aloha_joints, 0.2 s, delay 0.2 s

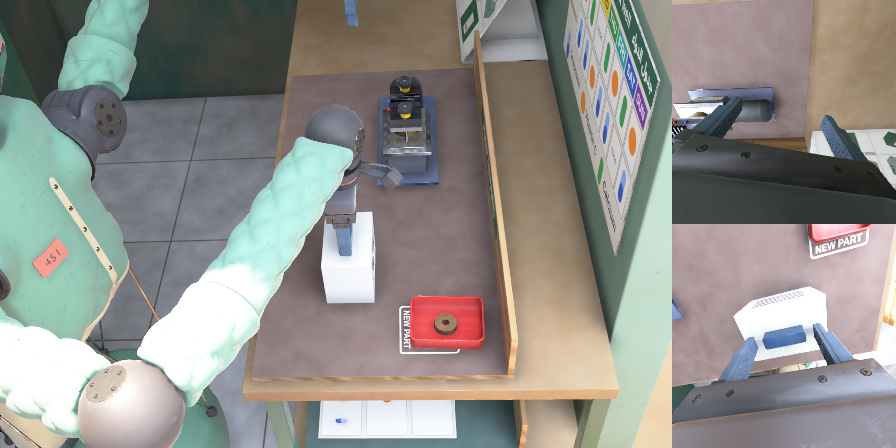R joints 110 19 -92 104 -71 89 70, 653 115 134, 0 0 -100, 26 -97 0, 78. L joints 16 113 -1 111 117 -96 19, 534 619 237, 0 0 -100, 0 100 0, 110. Torso joints 474. Camera 1005 -724 1125, -27 62 -73, 95 31 -9
[0.286, 1.976, -0.018, 1.930, 2.034, -1.683, 0.325, 1.00, 1.917, 0.332, -1.610, 1.818, -1.243, 1.559, 1.214, 0.71, 0.474]

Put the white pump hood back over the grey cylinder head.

[0.286, 1.976, -0.018, 1.930, 2.034, -1.683, 0.325, 1.00, 1.910, 0.332, -1.614, 1.821, -1.250, 1.554, 1.212, 0.71, 0.474]
